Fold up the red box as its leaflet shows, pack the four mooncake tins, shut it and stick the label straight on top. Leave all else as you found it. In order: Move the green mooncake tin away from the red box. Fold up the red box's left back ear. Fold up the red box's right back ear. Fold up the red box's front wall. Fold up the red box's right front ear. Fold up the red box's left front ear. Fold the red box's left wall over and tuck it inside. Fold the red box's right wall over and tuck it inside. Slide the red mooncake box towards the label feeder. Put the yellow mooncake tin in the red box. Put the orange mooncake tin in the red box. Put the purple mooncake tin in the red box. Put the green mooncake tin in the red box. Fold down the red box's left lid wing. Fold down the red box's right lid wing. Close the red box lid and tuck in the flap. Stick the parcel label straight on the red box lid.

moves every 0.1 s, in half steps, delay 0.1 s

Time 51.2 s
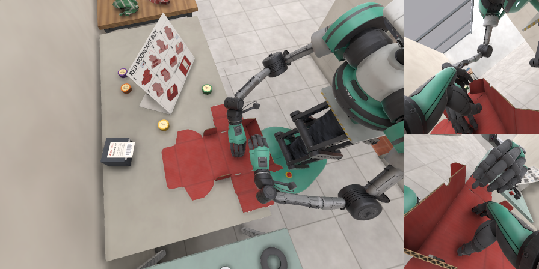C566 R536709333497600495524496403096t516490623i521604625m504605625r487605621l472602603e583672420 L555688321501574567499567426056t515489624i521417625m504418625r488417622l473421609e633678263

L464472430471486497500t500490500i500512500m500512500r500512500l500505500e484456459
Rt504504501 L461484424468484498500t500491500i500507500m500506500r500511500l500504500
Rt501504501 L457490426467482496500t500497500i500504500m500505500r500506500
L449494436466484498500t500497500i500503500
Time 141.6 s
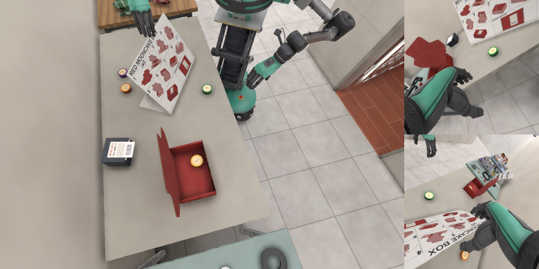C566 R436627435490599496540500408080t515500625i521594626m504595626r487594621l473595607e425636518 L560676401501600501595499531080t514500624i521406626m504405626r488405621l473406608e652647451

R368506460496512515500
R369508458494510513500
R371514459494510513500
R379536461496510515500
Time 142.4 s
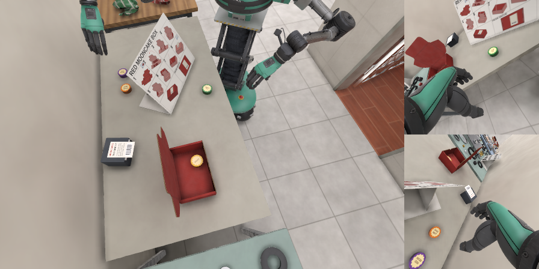C566 R388637420475597494527501404080t515500625i521594626m504595626r487594621l473595607e427632508 L561676401501600501595499531080t514500624i521406626m504405626r488405621l473406608e652647451

R496644502497502503500
R500644503e502550542
R502642501499502502500
R500640503500502503500
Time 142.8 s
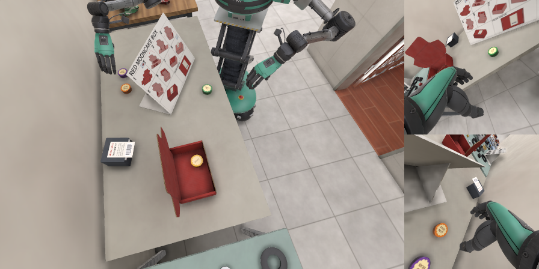C566 R386666419473596493525500403080t515500625i521594626m504595626r487594621l473595607e427644516 L560676401501600501595499531080t514500624i521406626m504405626r488405621l473406608e652647451

R502632501
R500586503499500502500
R502536501
hold
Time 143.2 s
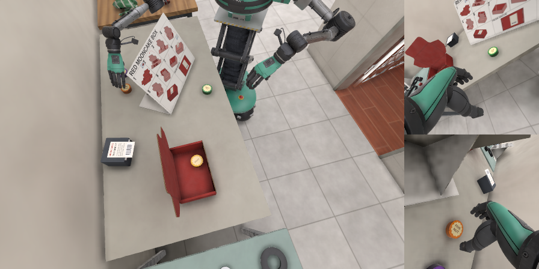C566 R386690420472596493524500403080t515500625i521594626m504595626r487594621l473595607e429652519 L560676401501600501595499531080t514500624i521406626m504405626r488405621l473406608e652647451

hold
R500500500
R496522499t500502500i500497500m500497500r500498500l500499500
R489560494t501504500i500499500m500499499
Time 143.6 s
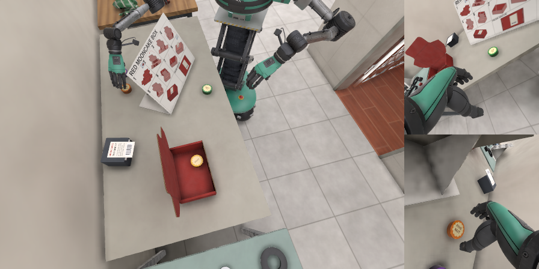C566 R386690420472596493524500403080t515500625i521594626m504595626r487594621l473595607e429652520 L561676401501600501595499531080t514500624i521406626m504405626r488405621l473406608e652647451

R489588494502502501500t500501500i500500499
R494588498t500503500i499500500m500499500
R497562500t500510500i500495500m500496500l499503499
R500530503t500502500i500498500m500499500
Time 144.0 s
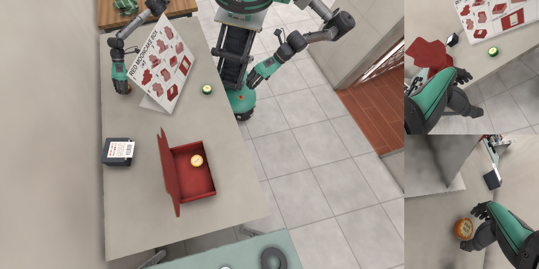C566 R384704419471596494523501403076t515502625i521593625m504593625r487593621l474590609e432656516 L560676401501600501595499531080t514500624i521406626m504405626r488405621l473406608e652647451

Rt500497500
Ri500502500
Rt500506500i500495500m500494500r500494500l500494501
Rt500510500i500489500m500488500r500488500l500488501
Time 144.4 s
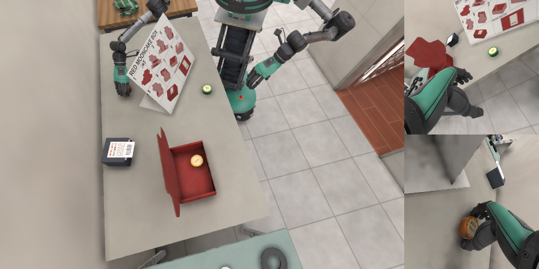C566 R384708419471596494523500403073t515503625i521591625m504592625r487593621l473592608e433657516 L561676401501600501595499531080t514500624i521406626m504405626r488405621l473406608e652647451

Rt500510500i500489500m500488500r500487500l500488501
R500504500t500509500i500488500m500488500r500488500
Rt500508500i500495500m500495500r500495500l499500499
Rt500497500i500499500m500501500r500495500l499498499
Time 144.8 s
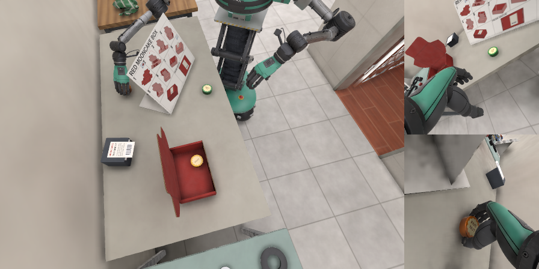C566 R384708419471596493523500403053t515512625i521581626m504580625r487579621l473579610e433657516 L561676401501600501595499531080t514500624i521406626m504405626r488405621l473406608e652647451

Rt500505499i500498499m501499499r500498500
Rt501514498i500494499m501496499l500498500
Rt501521497i500490499m500494499
R500502500t501518497m500494499
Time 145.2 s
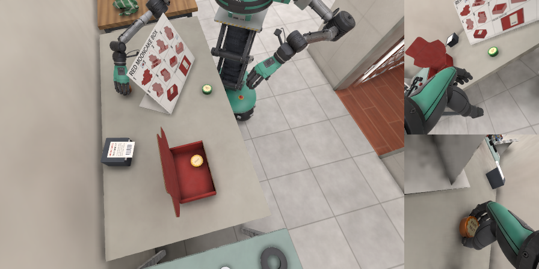C566 R384708419471596493523500403052t515513625i521580625m504580625r487575621l472577609e433657516 L561676401501600501595499531080t514500624i521406626m504405626r488405621l473406608e652647451

Rt501520497i500487499m500491499r500497500l500497500
Rt501519497m500490499
Ri500486498
hold
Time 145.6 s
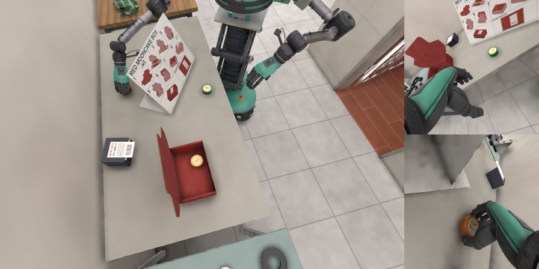C566 R384708419471596493523500403050t516515624i521580625m504579626r487572621l472575609e433657516 L560676401501600501595499531080t514500624i521406626m504405626r488405621l473406608e652647451

hold
R500458500500498500500
R498410499498498499500
R496374499497498497500
R499374502499498494500
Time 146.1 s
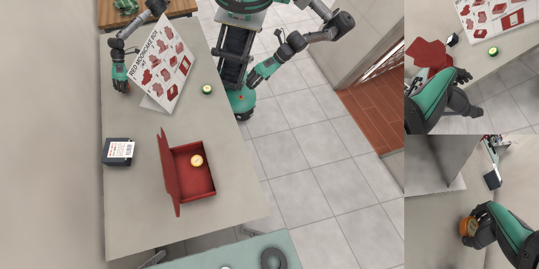C566 R384700419471596493524500403050t516514624i521579625m503579626r487572621l472574609e431655517 L560676401501600501595499531080t514500624i521406626m504405626r488405621l473406608e652647451

R497372500501496493500
R498370499501494493500
R498370499501494493500
R501370498501494493500
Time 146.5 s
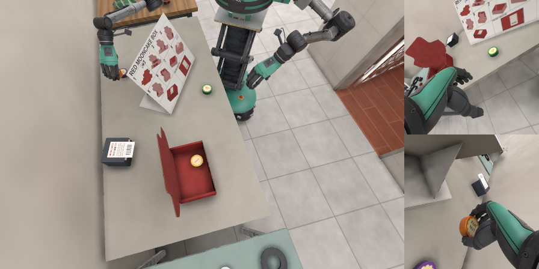C566 R384674419476597492527499404050t516514624i521579625m503579626r487572621l472574609e428646515 L560676401501600501595499531080t514500624i521406626m504405626r488405621l473406608e652647451

R509370495499494492500e496434461
R520372491500492490500
R535378485499490489500
R550386479500490487500t500520497i500488499
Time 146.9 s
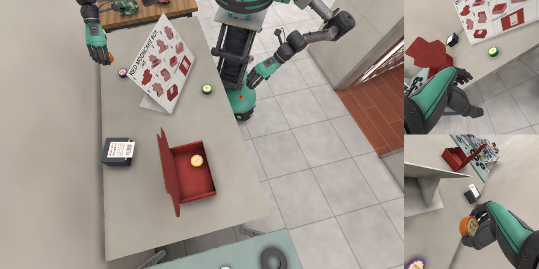C566 R386647418482598491531497405050t516514624i521579625m503579626r487572621l472574609e428634507 L560675401501600501595499531080t514500624i521406626m504405626r488405621l473406608e652647451

R564392475501490486500
R572396471500488484500
R585410469500488484500
R593424465500488484500
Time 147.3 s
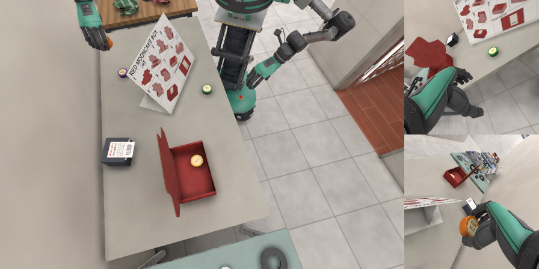C566 R399625413492599490538493408050t515514625i521579626m503579626r487572621l472574609e431622497 L560676401501600501595499531080t514500624i521406626m504405626r488405621l473406608e652647451

R604442461500488484500
R602456460500488484500
R570478474499492489500
R529492490
